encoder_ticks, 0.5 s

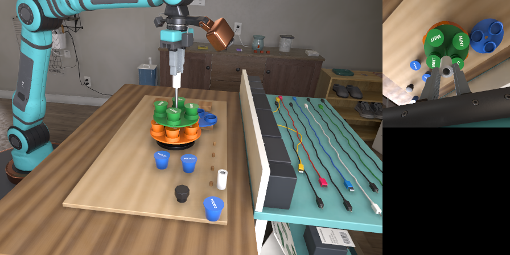R joints 22 18 67 0 95 8, 772 -293 262, 0 0 -100, 50 86 0, 24. Camera 820 -1137 492, 0 89 -45, 100 2 4
2303,2249,2809,2049,3132,2137,24

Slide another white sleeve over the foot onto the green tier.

2303,2238,2927,2049,3025,2137,20
